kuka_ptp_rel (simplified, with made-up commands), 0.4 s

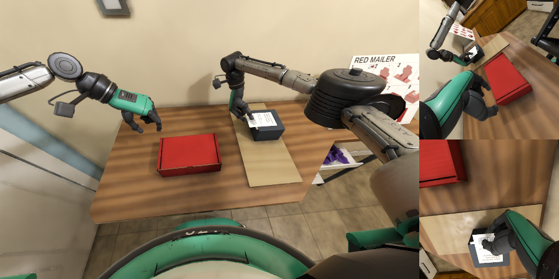R joints 85 19 -91 51 81 -105 -11, 503 -210 910, -63 -62 -47, 33 33 -88, 5, tips 15 31 124, 16 59 126, 6 43 74, -10 40 66, -21 39 60. L joints 84 65 -82 111 112 -63 -49, 421 155 980, 0 -1 -100, -4 100 -1, 25, tips 15 -19 124, 15 -75 126, 6 -44 74, -10 -40 66, -22 -39 60. Torso joints 283. Base. Head -6 49. Camera 113 -8 1327, 58 -6 -81, -10 -100 1

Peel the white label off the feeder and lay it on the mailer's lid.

R: GRIP(0.0)
R: SET_thumb({thumb_x 0.2, thumb_y 5.5, thumb_z 0.1})
R: SET_index({index_x 0.1, index_y -6.7, index_z -0.3})
L: GRIP(25.4)
